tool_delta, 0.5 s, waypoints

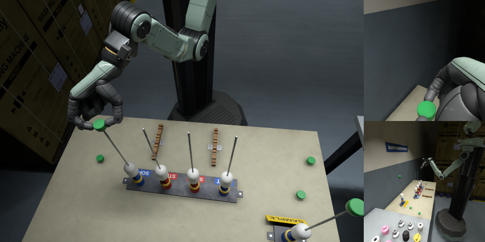R -239 465 302, 7 81 -58, -99 0 -12, 14, tips 24 34 128, 24 79 131, 8 54 75, -14 51 67. Base. Camera 888, -7 83 56, 100 8 0

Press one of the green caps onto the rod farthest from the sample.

R492501481500500501508t500494501i500504500m500500503r500499502 B500500500
